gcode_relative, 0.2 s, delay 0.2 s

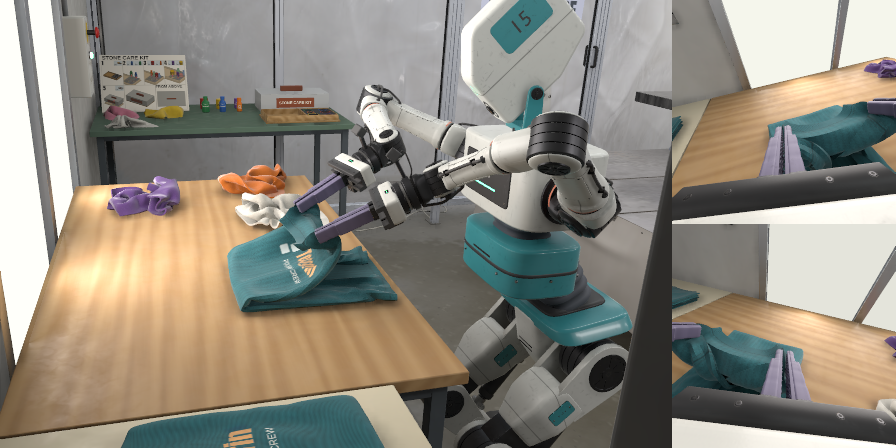R 546 -101 145, 87 19 -45, 21 -98 0, 7. L 546 92 144, 87 -18 -45, -20 -98 0, 4. Base. Camera 853 1273 606, -26 -91 -34, -96 26 3

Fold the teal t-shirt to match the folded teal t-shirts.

T1 G91 G1 X-14.6 Y0.7 Z-24.4 A-0.1 B0.1 C0.2 S7.4
T2 G91 G1 X-14.4 Y0.0 Z-24.2 A0.1 B0.2 C-0.2 S1.7
